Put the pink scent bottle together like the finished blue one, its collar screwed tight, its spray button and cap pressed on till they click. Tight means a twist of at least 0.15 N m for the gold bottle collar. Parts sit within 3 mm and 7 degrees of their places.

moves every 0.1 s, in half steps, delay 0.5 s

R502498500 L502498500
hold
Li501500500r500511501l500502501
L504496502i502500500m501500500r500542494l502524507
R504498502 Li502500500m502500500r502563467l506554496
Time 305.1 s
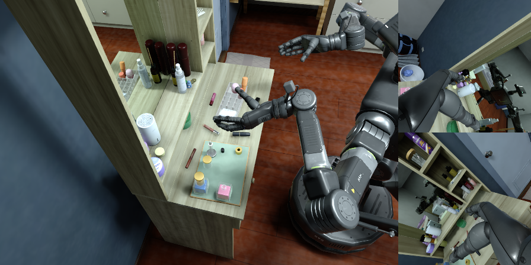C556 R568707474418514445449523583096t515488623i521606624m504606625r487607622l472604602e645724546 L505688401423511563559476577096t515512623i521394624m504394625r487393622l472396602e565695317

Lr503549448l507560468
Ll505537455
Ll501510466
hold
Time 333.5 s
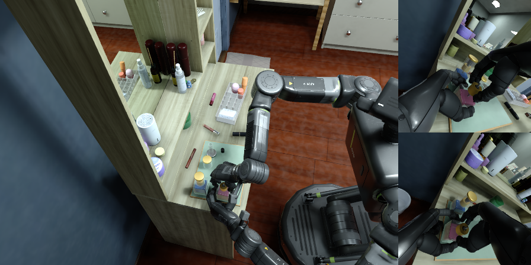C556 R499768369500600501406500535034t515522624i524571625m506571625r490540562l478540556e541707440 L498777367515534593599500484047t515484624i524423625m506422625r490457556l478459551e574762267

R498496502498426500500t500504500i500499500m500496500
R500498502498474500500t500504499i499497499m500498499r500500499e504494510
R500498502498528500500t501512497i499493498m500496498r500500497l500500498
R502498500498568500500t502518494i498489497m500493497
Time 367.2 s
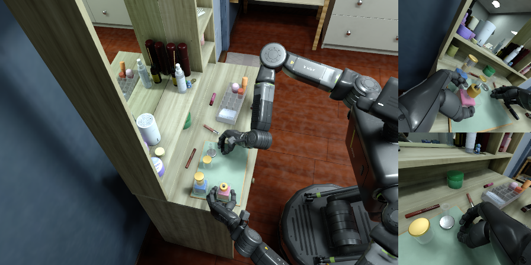C556 R499784419455588485468500595013t515533625i523561626m507561625r490540566l478539560e549706467 L498777368515534593599500484047t516485624i524423625m506422626r490457556l478459551e574762267

Rt503519494i498494497m500491497r500500497
R502490500500498500500i498493497r500500497l501500497
R502472500500496500500t502518493i498491496m499490495r500500497
R500448490500488500500t502519493r500500497l501500497
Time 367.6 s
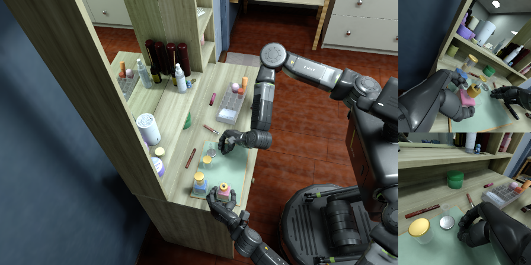C556 R499784419455588485468500595011t514532625i524556626m506560625r490540566l478539560e549706467 L498777368515534593599500484047t516485624i524423625m506422626r490457556l478459551e574762267

R501430472500478500500r500500497e514452507
R500422448500468500500m500490495r500500497l500500498
R501428428500464500500r500501497l500500498
R499438416500462500500t502519493i498491497l500500498
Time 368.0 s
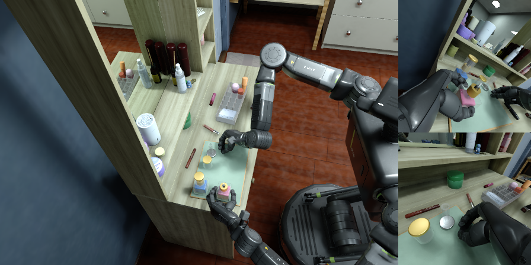C556 R500783419456588485467500594007t515535624i524556625m507559626r490540563l479539557e550705467 L498777368515534593599500484047t516485624i524423625m506422626r490457556l478459551e574762267

R498448408498462500500t502520492m499489495r500501498l500501498
R500454402498462500500
R500464400500462500500e486480455
R500472402500464502500i498490496r499501499l500501499e486484453
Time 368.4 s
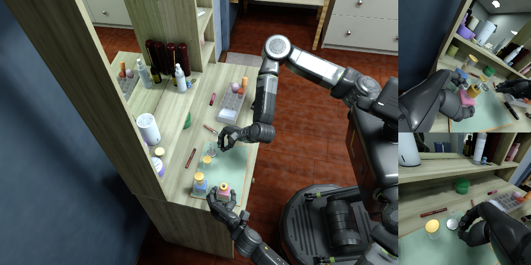C556 R499769411459588477451500587006t515536624i524556625m506558625r490540559l479539554e552695467 L498777368515534593599500484047t516485624i524423625m506422626r490457556l478459551e574762267

R500482408498466502500e486492455
R501492424498472500500
R500498444500480500500t501519493r500502499l500501500
R501500466
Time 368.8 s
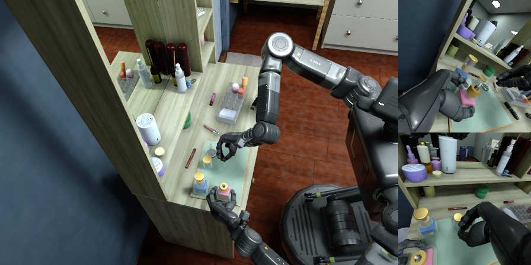C556 R499759391467588467430500571006t516536624i524556625m506558625r490541557l479540552e550690459 L498777368515534593599500484047t516485624i524423625m506422626r490457556l478459551e574762267

R501500486498496500500
hold
hold
hold
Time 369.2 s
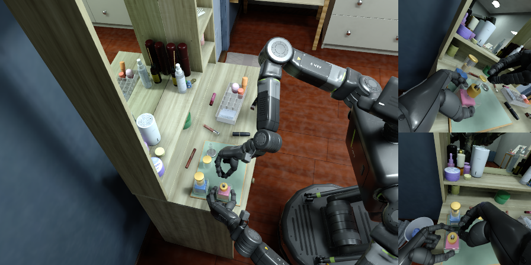C556 R499757373475588460416500554006t516536624i524556625m506558625r490542556l478541551e547690451 L498777368515534593599500484047t516485624i524423625m506422626r490457556l478459551e574762267

R502502500510500496500
R502508498518500491500
R502516496516500493500
R502522498
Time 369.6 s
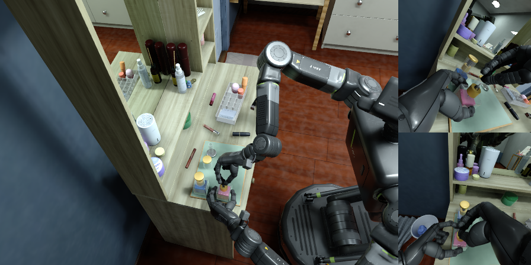C556 R499757370476588459414501551006t515536624i524555625m506558625r490543556l478542551e547690450 L498777368515534593599500484047t516485624i524423625m506422626r490457556l478459551e574762267

R502522502
R502520504
R502520504
R502516502
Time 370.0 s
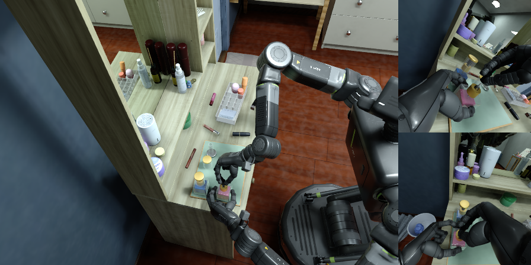C556 R499758370480592466414500551006t515536624i524555625m506558625r490543556l478542551e546689446 L498777368515534593599500484047t516485624i524423625m506422626r490457556l478459551e574762267

hold
Rt500515495i498493498m500492497
R502504504t500505499i499498499m500497499
R502496504t500499500i500501500m500501500
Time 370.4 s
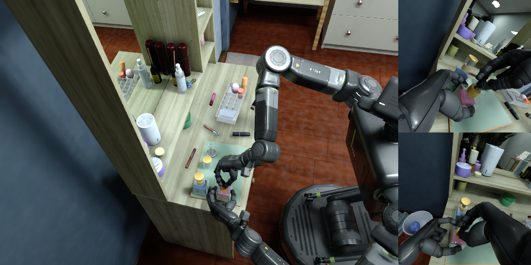C556 R499762369480592467414499551006t516536624i524555625m506558625r490543556l478542551e545691445 L498777368515534593599500484047t516485624i524423625m506422626r490457556l478459551e574762267

R502494502t500499500
R502496502t500499500i500501500m500502500
Rt500498500i500502500m500502500
Rt500495500i500507500m500506500r500499501l500499501
Rt500491500i500512500m500509500r500499502l500500503
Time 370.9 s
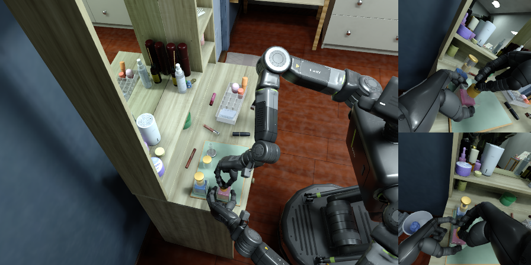C556 R499762369480592467414499551007t516535625i524556625m506558625r490543556l478542551e545691445 L498777368515534593599500484047t516485624i524423625m506422626r490457556l478459551e574762267

Rt499493500i500509500m500507500r500498506l500499504
Rr500499504l501498506
Rr500499506
R502490502t500497500i499503500m500503500r500499505l500500502
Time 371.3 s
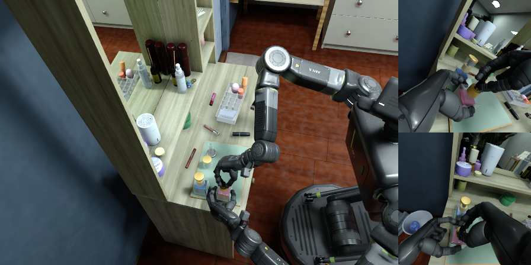C556 R499762369480592467414499551013t516532625i524559625m506561625r490543556l478542551e545691445 L498777368515534593599500484047t516485624i524423625m506422626r490457556l478459551e574762267

R504474506t500492500i499508500m500508500r500499503l500500502
R506460512502496500500t500489500i500511500m500511500r500500502
R505456518504488500500r500500501
R499462524508478500500l501499501
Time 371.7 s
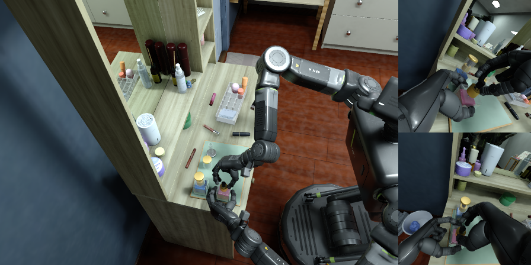C556 R499762370480592467414499551029t515525625i524569625m506569625r490541561l478540557e545691445 L498777368515534593599500484047t516485624i524423625m506422626r490457556l478459551e574762267

R489470534512470500500
R482480543514466499500
R478488547514466499500
R478496547514466501500
